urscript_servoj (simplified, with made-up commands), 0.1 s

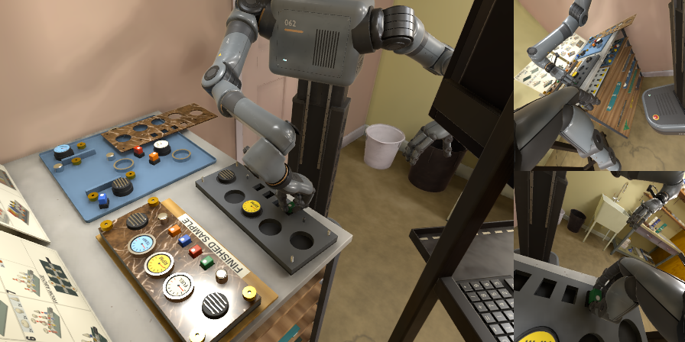R joints 61 8 -53 63 89 -91 -79, 498 104 926, -4 -6 -100, -74 67 -1, 12, tips 17 29 123, 25 64 125, 6 52 124, -14 43 56. L joints -56 34 50 143 100 -89 -65, 201 401 1002, 0 0 -100, -50 87 0, 96, tips 17 13 122, 29 -106 123, 6 -107 125, -18 -107 121. Torso joints 738. Base. Camera 1136 295 1533, -73 -33 -60, -43 90 1
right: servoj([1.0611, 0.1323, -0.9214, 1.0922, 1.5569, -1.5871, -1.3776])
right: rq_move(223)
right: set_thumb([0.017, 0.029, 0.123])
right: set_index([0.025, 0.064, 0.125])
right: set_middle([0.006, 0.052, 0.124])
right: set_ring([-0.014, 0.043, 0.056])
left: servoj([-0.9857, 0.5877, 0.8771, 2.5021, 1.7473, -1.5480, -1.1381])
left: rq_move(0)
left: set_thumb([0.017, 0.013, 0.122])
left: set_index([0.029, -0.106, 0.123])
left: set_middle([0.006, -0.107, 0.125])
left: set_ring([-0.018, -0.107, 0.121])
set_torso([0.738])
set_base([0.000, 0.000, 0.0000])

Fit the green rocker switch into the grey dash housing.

right: servoj([1.0385, 0.1335, -0.9013, 1.0645, 1.5747, -1.5737, -1.4372])
right: rq_move(255)
right: set_thumb([0.020, 0.050, 0.116])
right: set_index([0.024, 0.048, 0.119])
right: set_middle([0.006, 0.049, 0.123])
right: set_ring([-0.013, 0.043, 0.056])
left: servoj([-0.9843, 0.5892, 0.8768, 2.4989, 1.7478, -1.5487, -1.1389])
set_base([0.000, 0.000, 0.0003])
